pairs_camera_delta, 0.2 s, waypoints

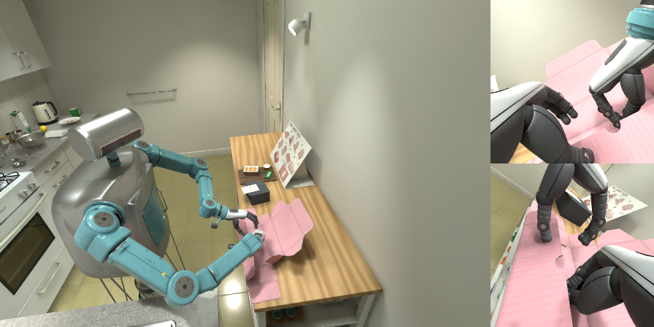R 59 381 1092, 10 76 64, 34 -63 70, 0, tips 13 47 122, 21 48 124, 5 48 123. L 20 308 1127, 50 81 31, -85 52 1, 51, tips 15 -14 124, 21 -79 125, 4 -80 126. Base. Camera 911, -6 -85 -52

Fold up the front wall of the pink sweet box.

R: position x=-2 y=+13 z=+6 rotation rx=-0.8 ry=-0.6 rz=+0.7 grip=+1 thumb thumb_x=+7 thumb_y=+33 thumb_z=-20 index index_x=-2 index_y=-23 index_z=-15 middle middle_x=+0 middle_y=-11 middle_z=-7 | L: position x=+1 y=+1 z=+2 rotation rx=+0.1 ry=+0.2 rz=-0.4 grip=-16 thumb thumb_x=+1 thumb_y=-7 thumb_z=+0 index index_x=+0 index_y=+0 index_z=+0 | base forward=+0 left=+0 turn_left=+0.0
